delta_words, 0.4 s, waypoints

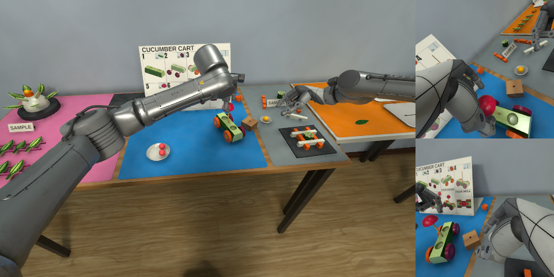R 282 420 583, -70 71 -6, -9 0 100, 17, tips 15 28 134, 17 74 135, 7 47 81, -11 44 71. L 88 411 601, 15 99 -2, -35 3 -94, 40, tips 13 -12 129, 16 -90 130, 7 -47 80, -11 -43 71. Base. Camera 556, 0 71 71, 100 0 0

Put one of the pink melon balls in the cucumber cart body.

R right 0 close 1t500500500i500500500r500500500 L left 1 up 24 near 1 tipaway 0 open 1t500500500i500500501m500500500r500499500 B500500500
